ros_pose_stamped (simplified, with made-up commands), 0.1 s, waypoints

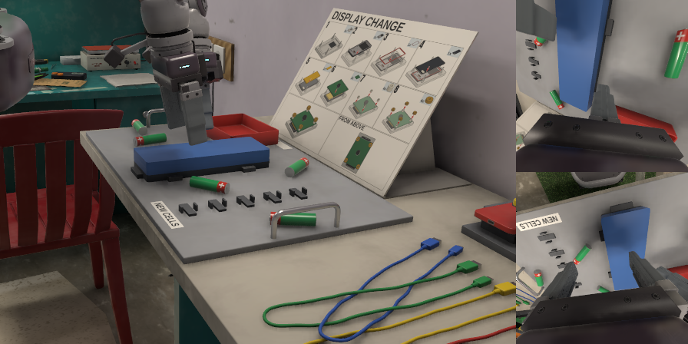R 375 -26 100, 17 -1 -98, -5 100 -2, 94. L 449 108 67, 4 -39 -92, -6 92 -39, 0. Base. Camera 115 -939 363, 37 87 -33, 92 -38 4
right_pose: {position: {x: 0.3751, y: -0.0259, z: 0.0997}, orientation: {x: -0.027, y: 0.996, z: -0.006, w: 0.087}}
right_gripper: {position: 0.0940}
left_pose: {position: {x: 0.4486, y: 0.1079, z: 0.0672}, orientation: {x: -0.036, y: 0.980, z: -0.197, w: 0.015}}
left_gripper: {position: 0.0000}
base: {forward: 0.0000, left: 0.0000, turn_left: 0.000}

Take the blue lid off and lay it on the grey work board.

right_pose: {position: {x: 0.3984, y: 0.0224, z: 0.0895}, orientation: {x: -0.035, y: 0.993, z: -0.002, w: 0.117}}
left_pose: {position: {x: 0.4492, y: 0.1081, z: 0.0663}, orientation: {x: -0.035, y: 0.980, z: -0.193, w: 0.016}}
base: {forward: -0.0002, left: 0.0004, turn_left: 0.000}
